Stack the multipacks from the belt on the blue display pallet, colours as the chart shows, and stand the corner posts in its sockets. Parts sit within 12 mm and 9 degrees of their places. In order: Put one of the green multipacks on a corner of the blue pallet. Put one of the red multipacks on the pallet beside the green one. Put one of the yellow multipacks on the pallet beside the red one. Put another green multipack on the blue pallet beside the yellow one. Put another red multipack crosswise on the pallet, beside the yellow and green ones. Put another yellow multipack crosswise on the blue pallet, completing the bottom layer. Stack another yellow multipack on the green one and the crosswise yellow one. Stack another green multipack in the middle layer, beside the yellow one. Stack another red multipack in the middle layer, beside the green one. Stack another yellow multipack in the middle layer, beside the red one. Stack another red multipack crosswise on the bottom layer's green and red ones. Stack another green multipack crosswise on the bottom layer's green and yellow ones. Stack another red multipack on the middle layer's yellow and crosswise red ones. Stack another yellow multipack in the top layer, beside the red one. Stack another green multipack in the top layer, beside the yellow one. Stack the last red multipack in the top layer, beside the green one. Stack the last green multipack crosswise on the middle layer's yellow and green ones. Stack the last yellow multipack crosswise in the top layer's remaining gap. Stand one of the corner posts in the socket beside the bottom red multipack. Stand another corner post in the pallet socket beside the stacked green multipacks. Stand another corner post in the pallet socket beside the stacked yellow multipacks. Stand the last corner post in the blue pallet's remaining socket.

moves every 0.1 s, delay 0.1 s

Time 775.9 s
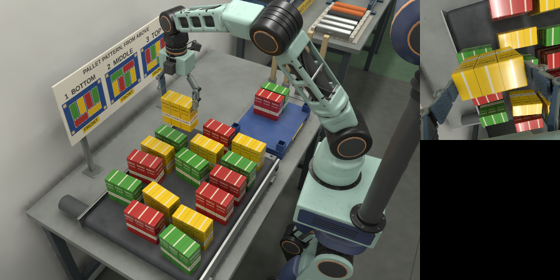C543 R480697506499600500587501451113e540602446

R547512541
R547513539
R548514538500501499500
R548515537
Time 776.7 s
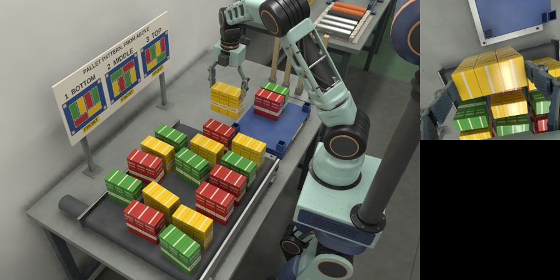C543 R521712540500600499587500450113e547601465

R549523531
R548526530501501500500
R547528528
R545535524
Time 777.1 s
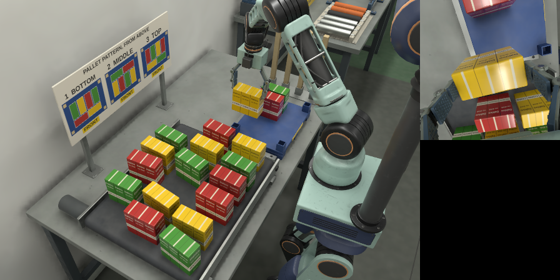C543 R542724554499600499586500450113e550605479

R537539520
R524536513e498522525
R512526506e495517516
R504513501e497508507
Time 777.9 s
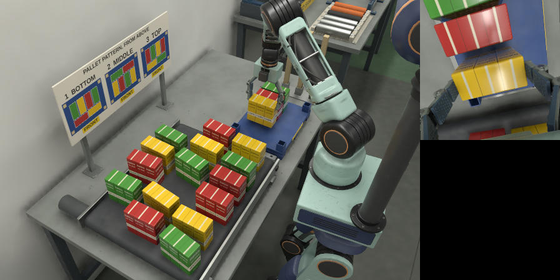C543 R557743561499600500586500449113e551616495

R506508508
R506510508
R503509505
R501506501
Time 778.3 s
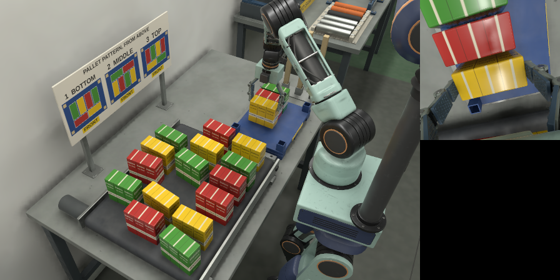C543 R559747564499600499586500449113e552619498

R500504500501500500510
hold
R500501499
R500501499500500500500
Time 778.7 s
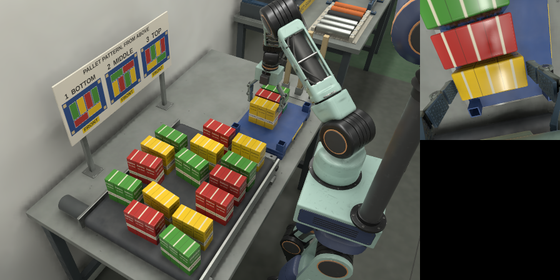C543 R559748564499600500586501449124e552621499

R500499500
R500489500
R499478499
R491474493
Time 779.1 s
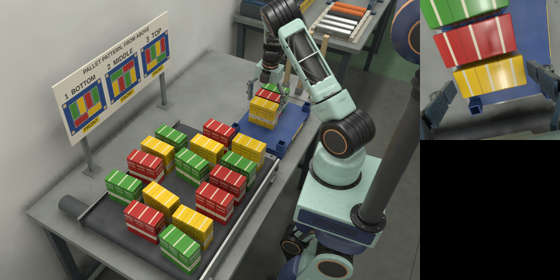C543 R558745564499600500586501449124e552620498

R480477488
R464482480
R452487473499501499500
R446491468
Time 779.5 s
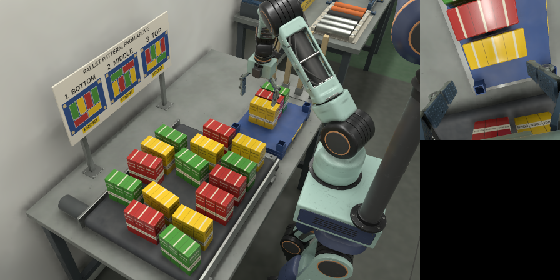C543 R547736558499600500586501449124e549613490

R446494468500501500500
R447495469500502501500
R447495469
R446496469499501500500
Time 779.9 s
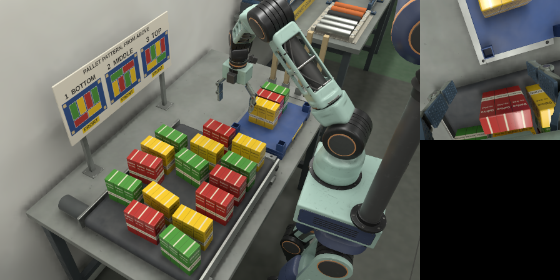C543 R524733544500600500585500447124e541611477

R445496467
R445497468
R446497468500501500500
R445498468
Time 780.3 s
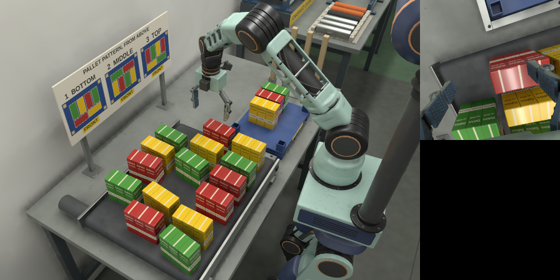C543 R501732529501600500584500446124e533612466

R445498468499501501500
R445499469499501501500
R449501471
R459503475500501501500
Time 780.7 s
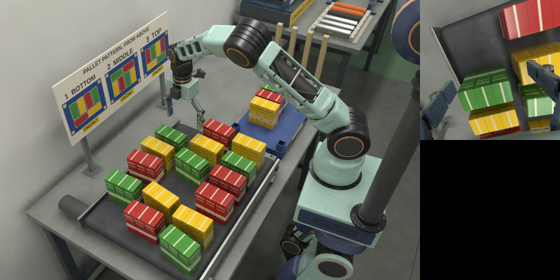C543 R477731516501600500583499444124e526617457

R473504483
R487503493
hold
hold
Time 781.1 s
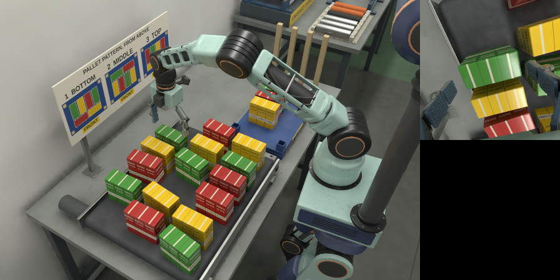C543 R467732509500600500583500444124e521622454

hold
hold
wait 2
R501501501
hold
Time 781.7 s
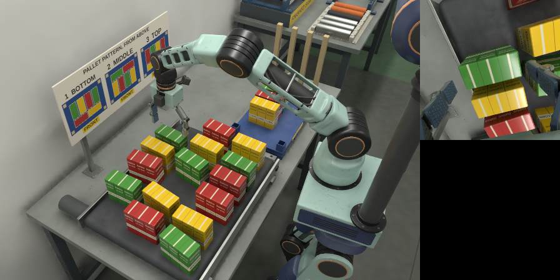C543 R467732509500600500583500444124e521622454

R500500500
hold
hold
R500509500
R500518499
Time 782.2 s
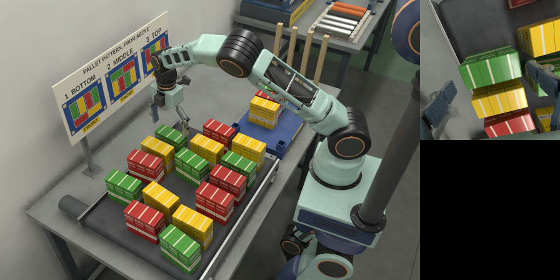C543 R467733510500600500583500444124e521622454

R500522499500500499500
R500520500e493512500
R500515500e495509499
R500508500500500500476e498504499
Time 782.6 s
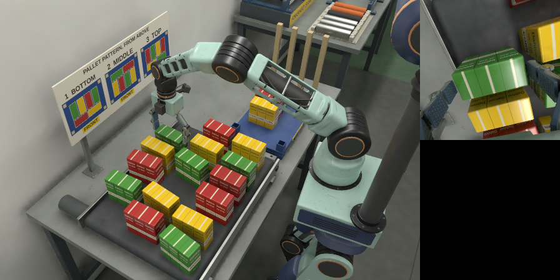C543 R467742509501600500583499444124e519627455

hold
hold
hold
R500498500
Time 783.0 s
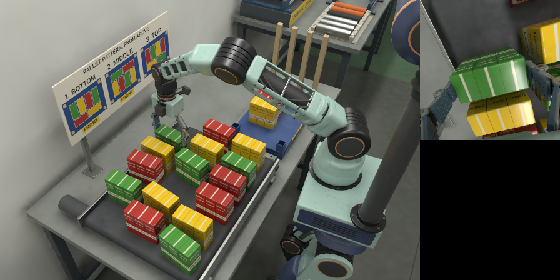C543 R467743509501600500583499444114e518628455

R500489500
R500476501
R502458503500499501500
R505444507
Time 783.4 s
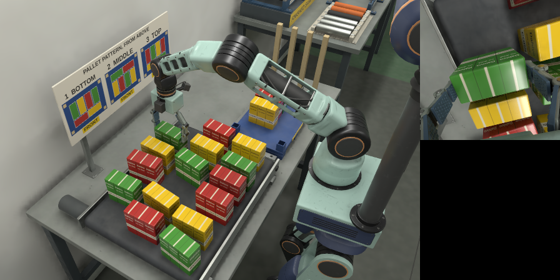C543 R467737510501600500583499444113e519626454

R512440515
R519447522500499500500
R528458531
R536470534500499500500
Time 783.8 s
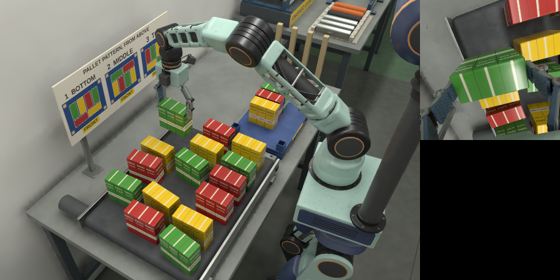C543 R473714517500600500584500445113e527615455

R543483536
R547492536
R550501533500499500500e513493515
R551506529
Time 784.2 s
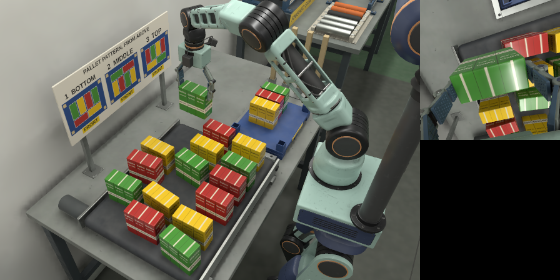C543 R492708533500600500584500446113e535609462

R553510525
R554512522500499499500
R554516518
R554518514
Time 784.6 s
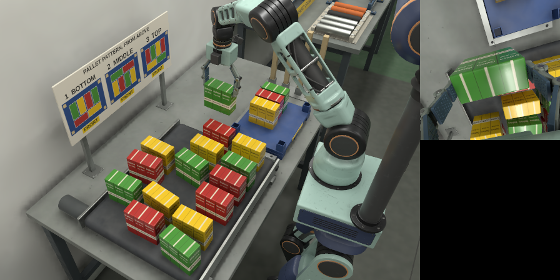C543 R515714544500600499585500448113e541606469

R554520510501500500500
R554523508501499500500
R550529504
R543532501
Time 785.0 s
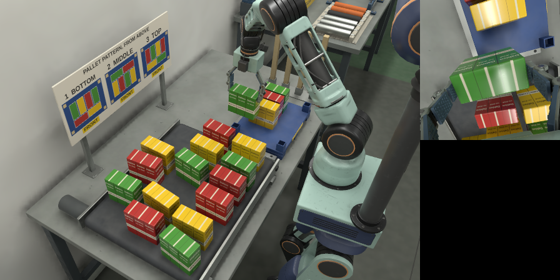C543 R538724548499600500586501449113e548605475

R530530499
R515522499500499499500
R504511499
hold
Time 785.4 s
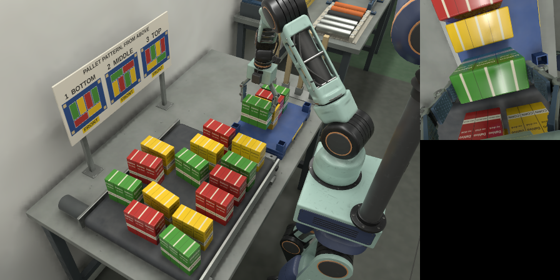C543 R549737548500600500586500450113e550608483

R500497500
hold
hold
hold
hold
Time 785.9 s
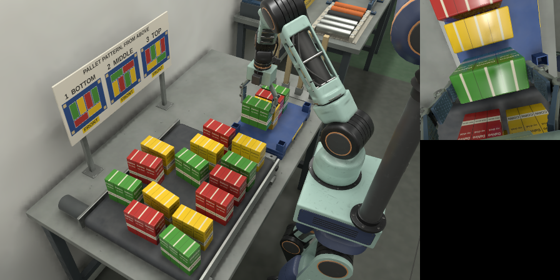C543 R549737548500600500586500450113e550608483

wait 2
R503503505
R506509509501500500500
R506519508
R503525504
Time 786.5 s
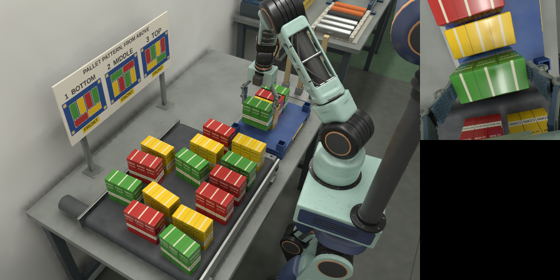C543 R551741551500600501586500450113e549610486

R501523501
R500515500
R500506499
R500504500500500499510
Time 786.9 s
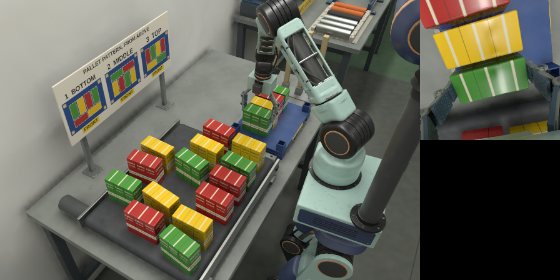C543 R551750551500600501586500450113e548615491

hold
hold
hold
R500498499
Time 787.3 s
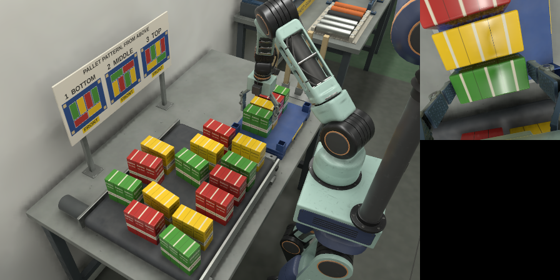C543 R551751552501600501586500450124e547616491

R500489499
R500479499
R494471495
R485469489500500500504
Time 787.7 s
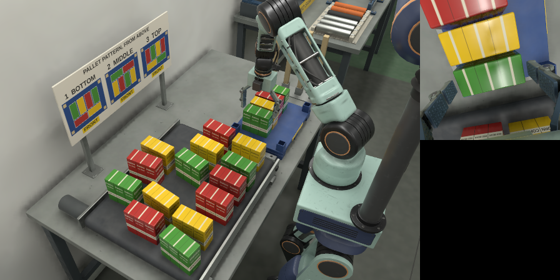C543 R551744551501600501586500450124e548614489

R471475480500499500500e492486471
R458482472e487489468
R451487466499499500500e486492467
R451491465
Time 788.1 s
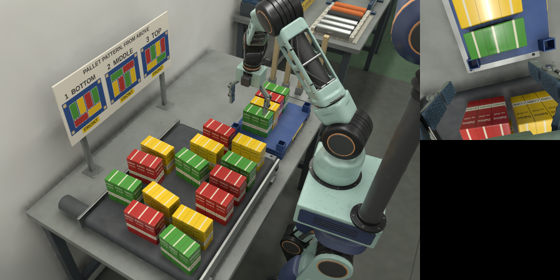C543 R537734541500600501587500450128e546607477

R451494466499499500500
R451495466
R449496465500498500500
R449498465
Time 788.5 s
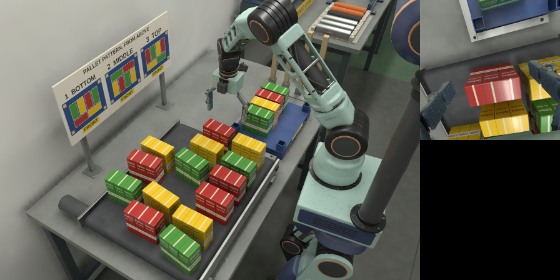C543 R515731526501600501587500451128e540606464

R451499466499499501500
R450499466499499501500
R450499465
R450499465499499500500
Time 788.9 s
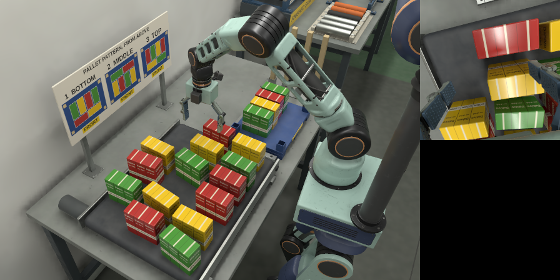C543 R494731511501600501588500453128e534608454

R450499465499498501500
R450500465
R451501465500499501500e483518481
R450501466500499501500
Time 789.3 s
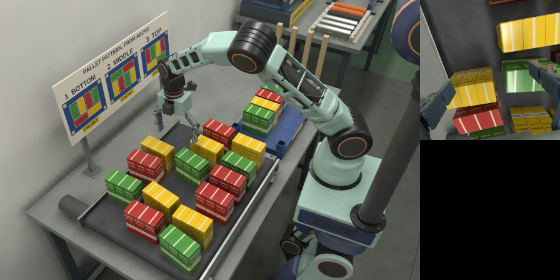C543 R472730495501600500589499455128e527613445

R450502465500498501500
R454504468
R464505475
R476505484
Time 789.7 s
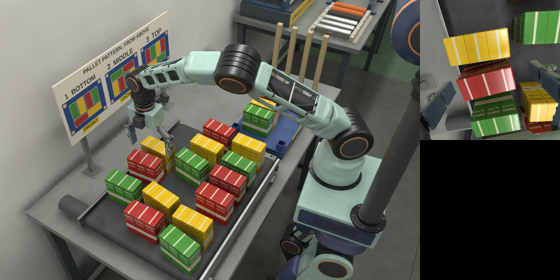C543 R452732480501600500590499456128e519623439

R488503492499499501500
hold
hold
R500500500
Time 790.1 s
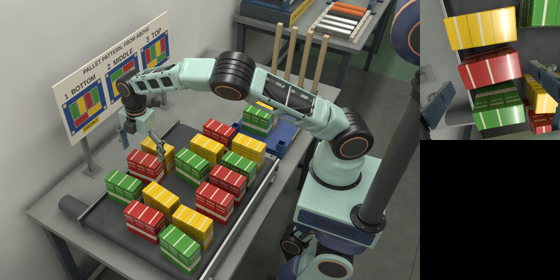C543 R448733477501600500590499457128e517628438

R500502500
R500509500
R500516500
R500520500
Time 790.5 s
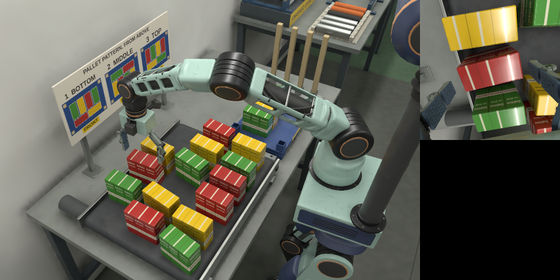C543 R447735477500600500590500457128e517628438

R500520501
R501514501
R501507500500500500472
hold
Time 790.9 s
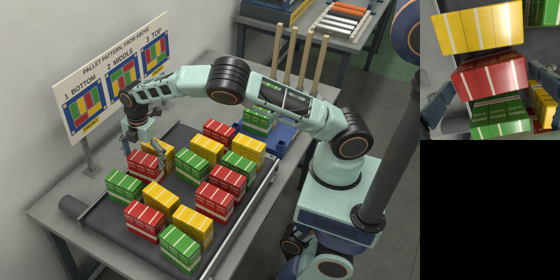C543 R448742477500600500590499457128e515632439

R500501500
hold
hold
hold
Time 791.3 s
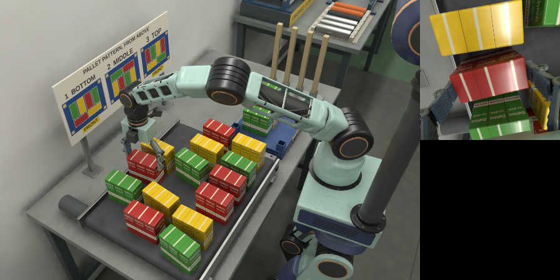C543 R448743477500600500590499457113e514632439

R500498500
R500489500
R500476500
R499456500
R500441500
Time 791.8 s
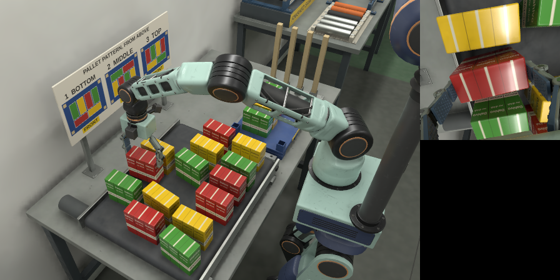C543 R448736477501600500590499457113e516630439

R500435500
R501440501
R504454506500498500500e510485500
R510468515500495500500
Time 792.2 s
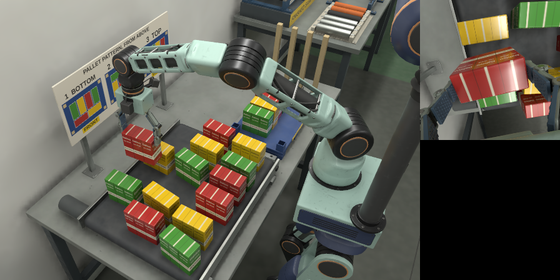C543 R448711478500600500590500457113e522620438

R522481528500489500500
R533489541500485500500
R540493547500484500500
R542495545500484500500
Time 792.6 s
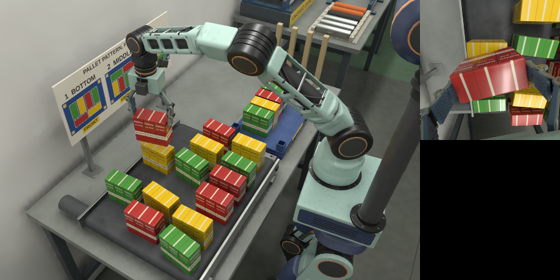C543 R459704492500600500597500474113e527613443

R544497540500484500500
R547498540501484499500
R549498539501484499500
R549498537500483499500
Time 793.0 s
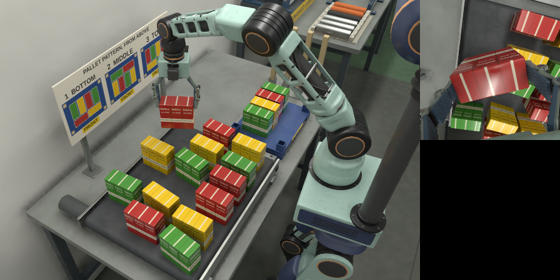C543 R478704510500600500600500498113e536605451

R550499534500483500500
R552500532500483500500
R554500530500483499500
R555500528500484499500
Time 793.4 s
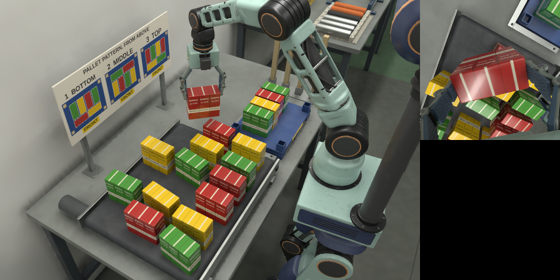C543 R500705525500600500597500525113e546600459

R554500524500484500500
R557500523501483500500e520492509
R557501520501484499500e519494508
R557502517500484499500e521494510
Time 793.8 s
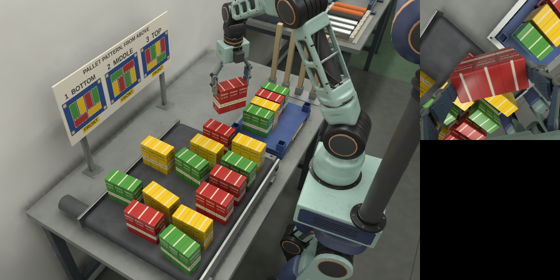C543 R524706536499600500588501548113e555596465

R559502515500483499500
R559502513500483500500
R560503510500483499500
R559505508500484499500
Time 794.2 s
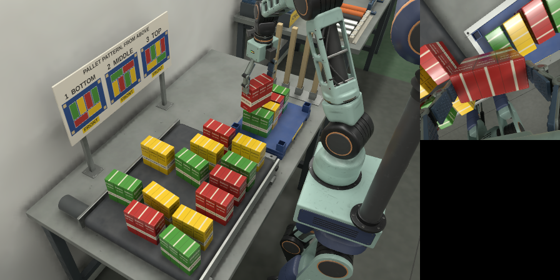C543 R549708543499600499573501569113e565593469

R559508505500484499500
R555510503500485500500
R540517500500488499500
R521526500500493499500
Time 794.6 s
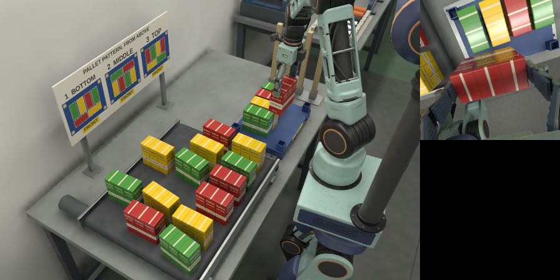C543 R574713545499600499555501584113e574592473

R507540500500497499500
R501549500
R500542499
R500528499
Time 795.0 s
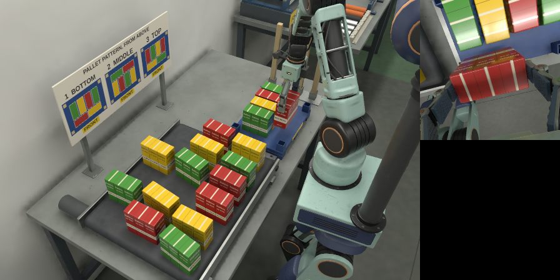C543 R577731545500600499551501586113e572597483

R500512500
hold
hold
hold
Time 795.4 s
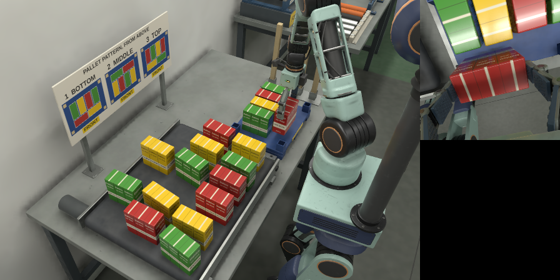C543 R577737545500600499551501586113e571601488

R495503503
R490510506500499500500
R491519505
R495525502
